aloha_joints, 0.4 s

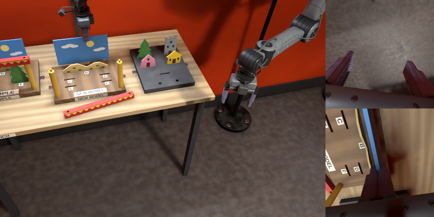R joints -38 99 -43 72 -10 25 -22, 132 -761 1009, 0 0 -100, -91 -42 0, 5. L joints 9 -7 -40 85 1 -96 40, 389 -53 990, 0 0 -100, 0 100 0, 94. Torso joints 676. Base. Camera 1276 -285 1847, -67 -5 -74, -14 99 6
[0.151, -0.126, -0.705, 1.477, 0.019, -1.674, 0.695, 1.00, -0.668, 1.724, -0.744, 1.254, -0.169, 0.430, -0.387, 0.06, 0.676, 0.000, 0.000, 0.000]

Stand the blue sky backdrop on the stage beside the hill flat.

[0.151, -0.127, -0.705, 1.477, 0.019, -1.674, 0.695, 1.00, -0.679, 1.693, -0.691, 1.223, -0.220, 0.445, -0.428, 0.00, 0.676, 0.000, 0.000, 0.000]
